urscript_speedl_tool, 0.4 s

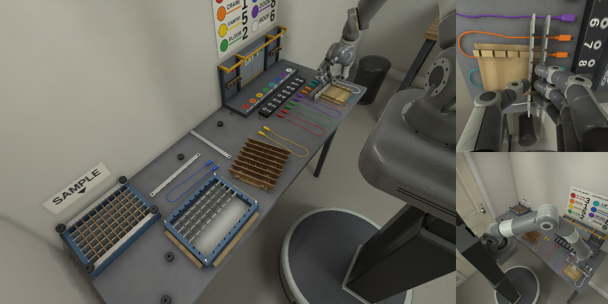R 427 689 991, -11 99 10, -72 -15 68, 6, tips 0 -15 176, 30 13 178, 0 14 178, -30 13 178. Base. Camera 1556, -6 77 64, 100 7 0

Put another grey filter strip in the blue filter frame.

speedl(in_tool([0.001, -0.005, 0.042, 0.00, 0.00, 0.01]), a=5)
rq_move(245)
set_thumb([0.000, 0.000, 0.000])
set_index([0.000, 0.000, 0.000])
set_middle([0.000, 0.000, 0.000])
set_ring([0.000, 0.000, 0.000])
set_base([0.000, 0.000, 0.000])
